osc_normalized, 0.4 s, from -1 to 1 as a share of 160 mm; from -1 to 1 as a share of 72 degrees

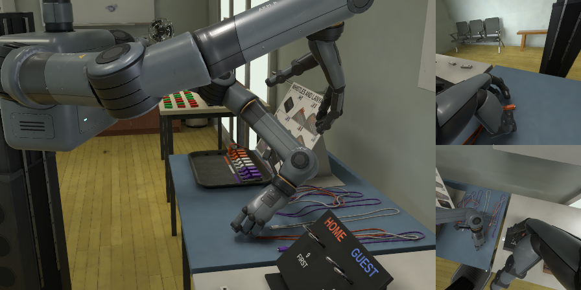R 589 -138 385, -62 24 -75, 78 15 -61, 96, tips 17 -13 122, 29 106 123, 6 107 125, -18 107 121. L 471 50 13, -38 27 -88, 45 89 8, 11, tips 17 -27 108, 26 -66 109, 6 -44 75, -13 -40 66. Base. Camera 597 -975 558, -18 94 -30, 98 18 -1

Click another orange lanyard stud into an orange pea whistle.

[0.000, 0.000, 0.000, 0.000, 0.000, 0.000, -1.00, 0.000, 0.000, 0.000, 0.000, 0.000, 0.000, 0.000, 0.000, 0.000, 0.000, 0.000, 0.000, -0.003, -0.007, -0.092, 0.000, 0.000, 0.002, 0.77, 0.000, 0.000, 0.000, 0.000, 0.000, 0.000, 0.000, 0.000, 0.000, 0.000, 0.000, 0.000, 0.000, 0.000, 0.000]
